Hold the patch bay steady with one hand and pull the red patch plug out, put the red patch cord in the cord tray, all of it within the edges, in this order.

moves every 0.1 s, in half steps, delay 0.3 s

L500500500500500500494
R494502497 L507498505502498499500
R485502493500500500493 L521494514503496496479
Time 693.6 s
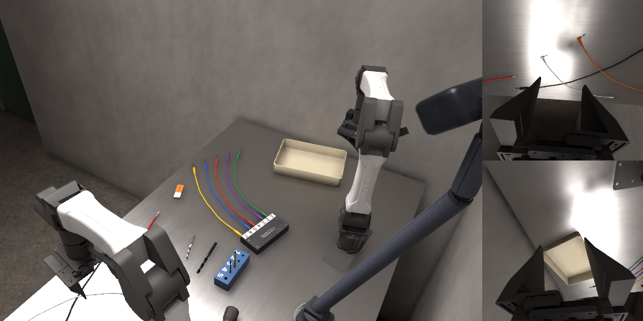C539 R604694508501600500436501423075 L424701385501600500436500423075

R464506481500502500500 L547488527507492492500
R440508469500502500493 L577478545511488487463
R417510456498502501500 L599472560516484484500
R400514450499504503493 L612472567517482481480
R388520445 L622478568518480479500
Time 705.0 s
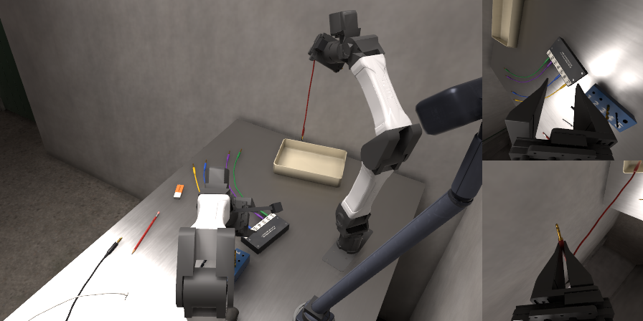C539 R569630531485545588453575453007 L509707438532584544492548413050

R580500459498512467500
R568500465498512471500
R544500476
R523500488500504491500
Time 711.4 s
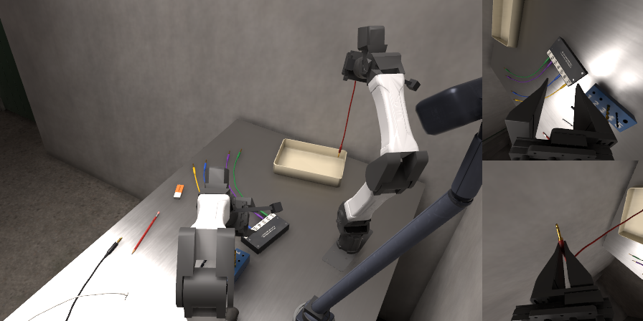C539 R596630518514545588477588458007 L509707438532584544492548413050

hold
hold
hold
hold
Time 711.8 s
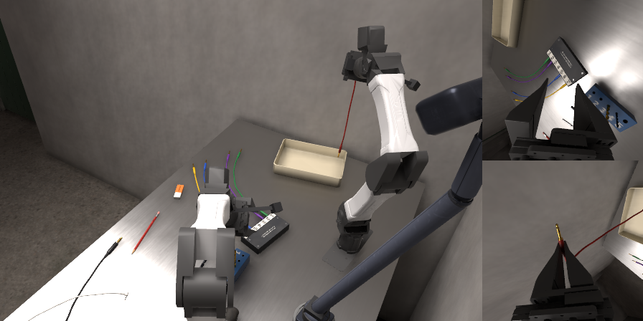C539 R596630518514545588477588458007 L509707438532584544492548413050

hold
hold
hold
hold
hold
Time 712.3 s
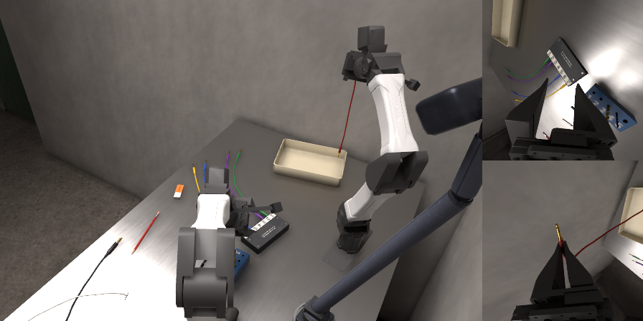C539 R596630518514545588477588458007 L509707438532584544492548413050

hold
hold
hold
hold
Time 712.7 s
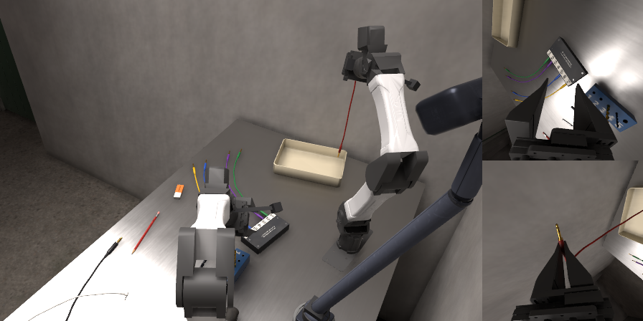C539 R596630518514545588477588458007 L509707438532584544492548413050

hold
hold
hold
hold
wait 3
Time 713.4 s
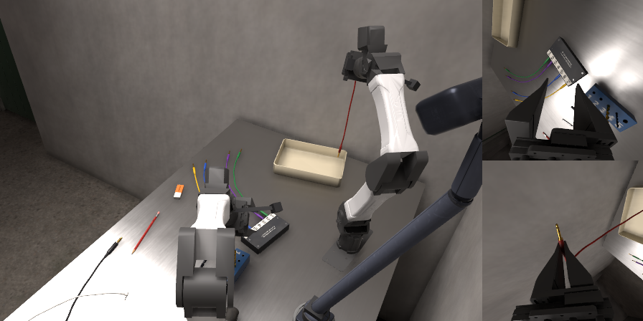C539 R596630518514545588477588458007 L509707438532584544492548413050

hold
hold
hold
hold
hold
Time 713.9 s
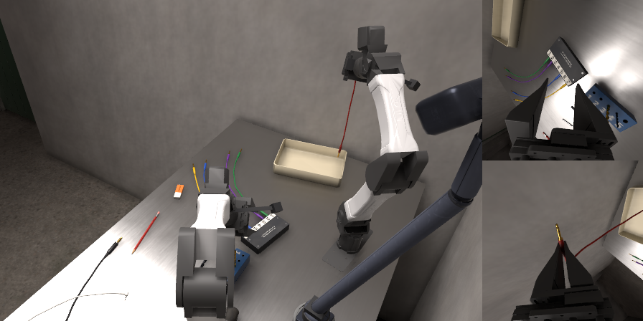C539 R596630518514545588477588458007 L509707438532584544492548413050

hold
hold
hold
hold
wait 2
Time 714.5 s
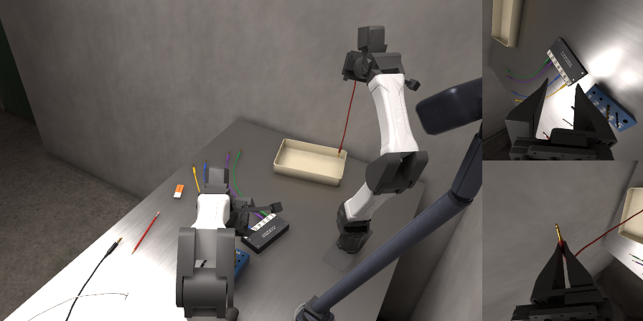C539 R596630518514545588477588458007 L509707438532584544492548413050

hold
hold
hold
hold
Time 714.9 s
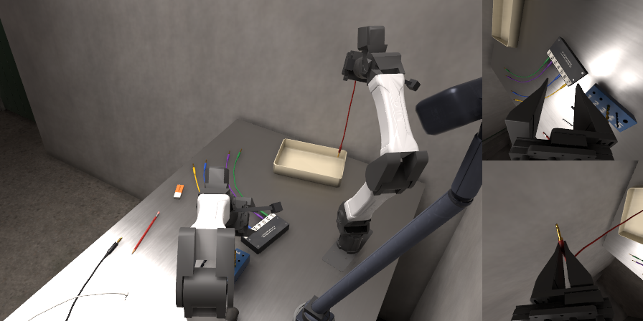C539 R596630518514545588477588458007 L509707438532584544492548413050

hold
hold
hold
hold
hold
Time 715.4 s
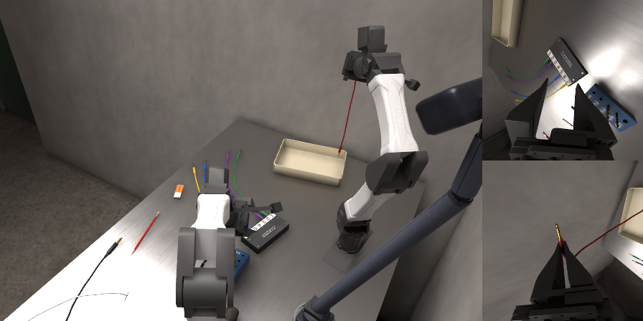C539 R596630518514545588477588458007 L509707438532584544492548413050

hold
hold
hold
hold
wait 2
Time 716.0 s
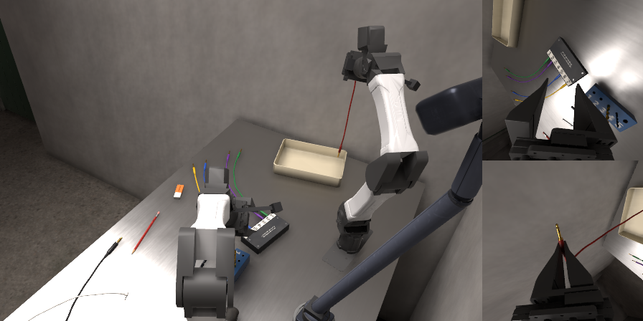C539 R596630518514545588477588458007 L509707438532584544492548413050

hold
hold
hold
hold
hold
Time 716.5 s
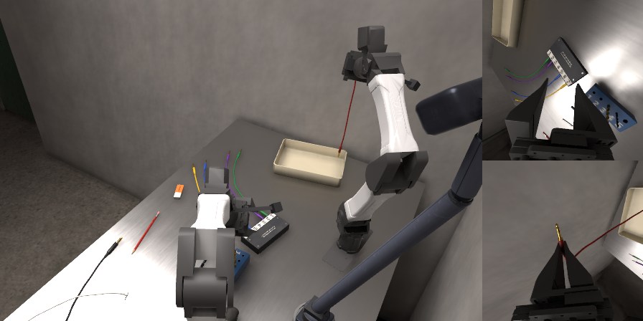C539 R596630518514545588477588458007 L509707438532584544492548413050

hold
hold
hold
hold
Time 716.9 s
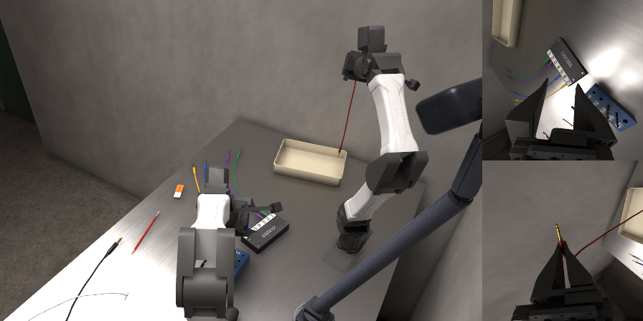C539 R596630518514545588477588458007 L509707438532584544492548413050

hold
R500508500498500501500
R496522502492500502500
R490544508486498508500
R483564514479498512500
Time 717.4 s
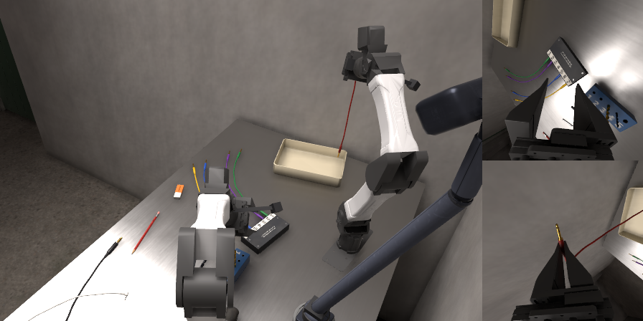C539 R596630518514545588477588458007 L509707438532584544492548413050

R469584526475496516500
R458596536471496518500
R450602541469496519500
R444600544468496520500
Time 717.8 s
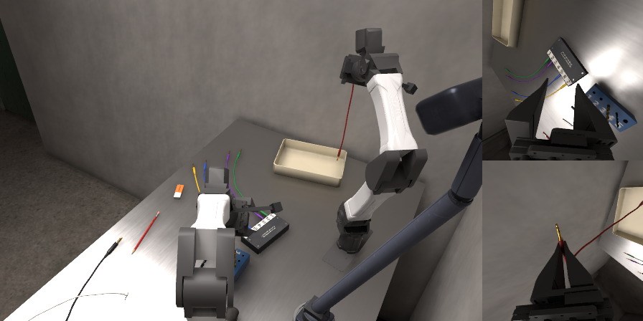C539 R594636519511552585474584452007 L509707438532584544492548413050

R447600545469498519500
R449604544467500516500
R454612541466500512500
R458612539464502508500
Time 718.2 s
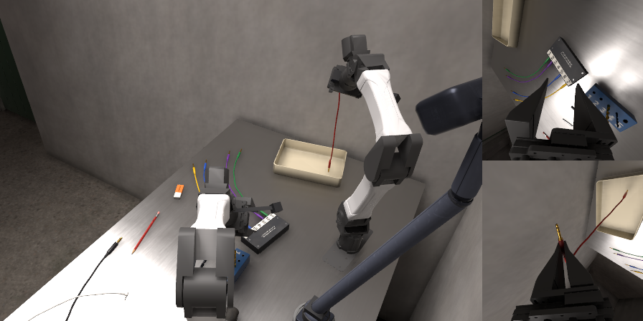C539 R587653526502567574467571437007 L509707438532584544492548413050

R466614534463502507500
R473616531462502505500
R478616526462502502500
R479616525462504501500
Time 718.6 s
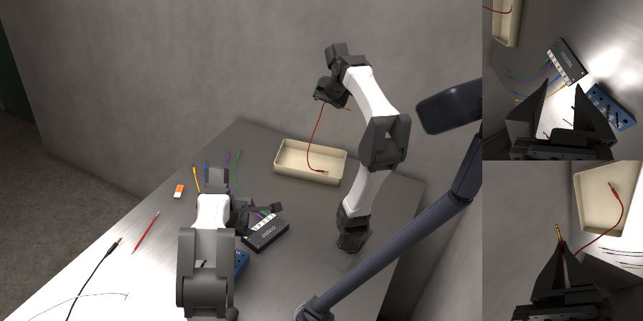C539 R579671533496580559462554425007 L509707438532584544492548413050

R491618516462504498500
R499620510462504498500
R504616500464504497500
R511614496464504497500
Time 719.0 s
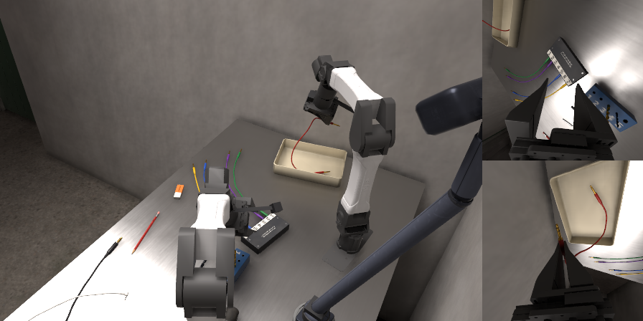C539 R575690537496592540459535416007 L509707438532584544492548413050

R518610490466502496500
R520604491469502497500
R519592489473500497500
R518582490478500498500
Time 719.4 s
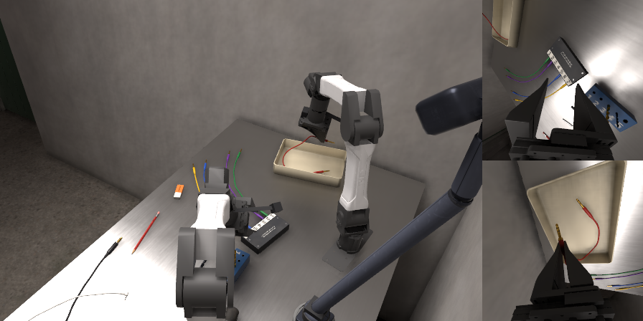C539 R576709538498598519458516411007 L509707438532584544492548413050

R511568492
R507556496
R504538498
R504526498
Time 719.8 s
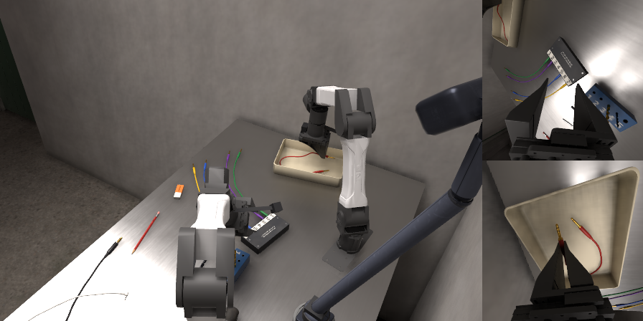C539 R579725537500600503458503410007 L509707438532584544492548413050

R502516499
hold
hold
hold
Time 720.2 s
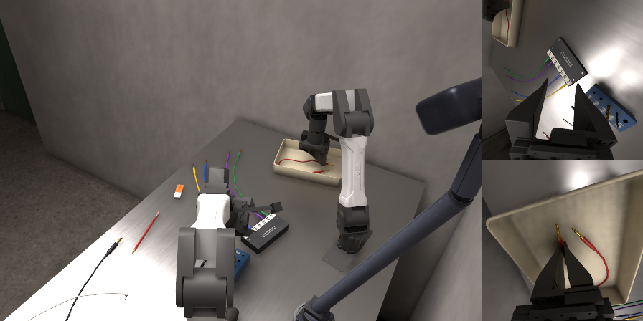C539 R580732537500600501458501409007 L509707438532584544492548413050

R501506497498500501517
R501504497
R501500497
R501494497498500501505
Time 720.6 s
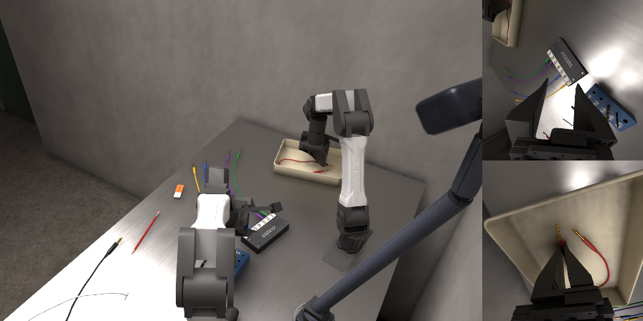C539 R580732537500600501458501409007 L509707438532584544492548413050

R496474497500500500500
R491450500505500502509
R487420505513500502500
R481396506520500503509
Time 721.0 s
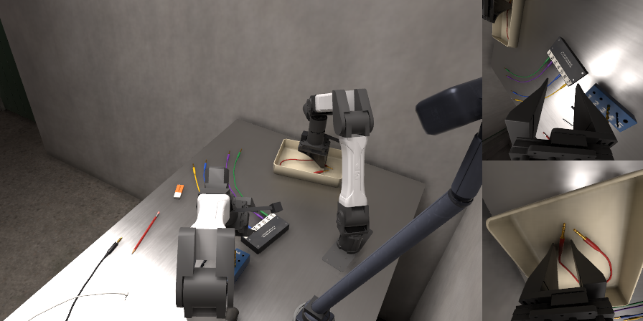C539 R580732537500600501458501409029 L509707438532584544492548413050

R473386505523500504500
R474388503523500504503
R479408500517500502500
R486434499512500500500
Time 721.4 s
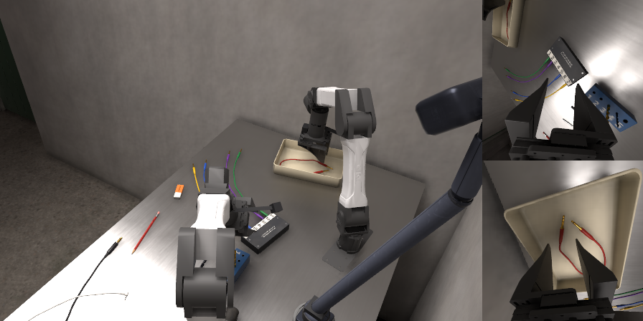C539 R578722537500600506458505410047 L509707438532584544492548413050

R492460498
hold
hold
hold
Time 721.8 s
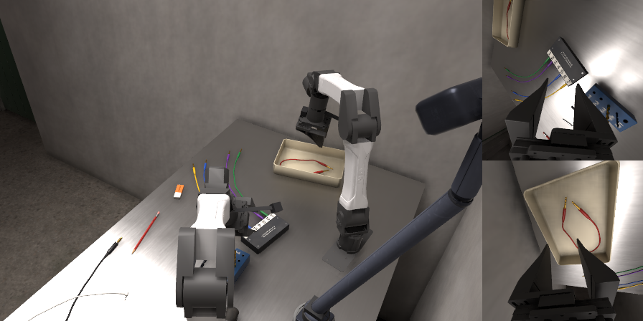C539 R574706538498599517457514411050 L509707438532584544492548413050

hold
hold
hold
hold
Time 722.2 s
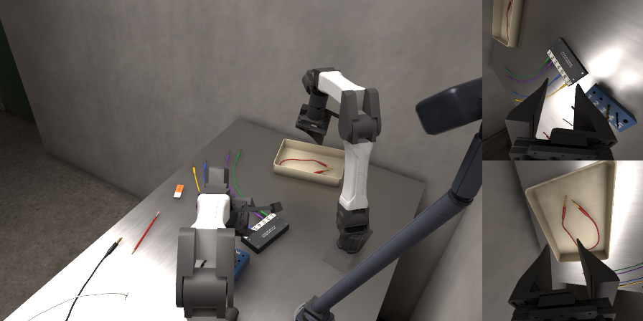C539 R574704537498599517458515411050 L509707438532584544492548413050

hold
hold
hold
hold
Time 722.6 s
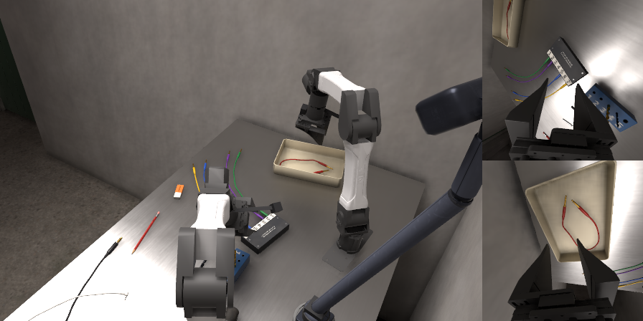C539 R574704537498599517458515411050 L509707438532584544492548413050

hold
hold
hold
hold
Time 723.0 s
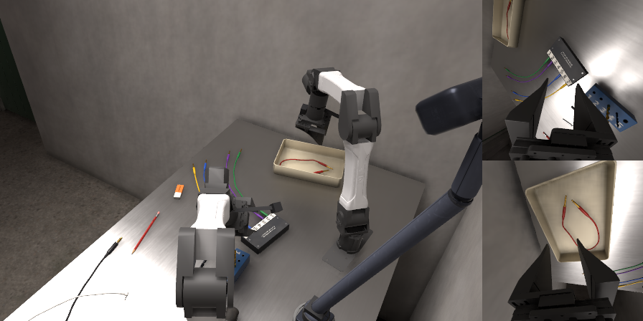C539 R574704537498599517458515411050 L509707438532584544492548413050

done
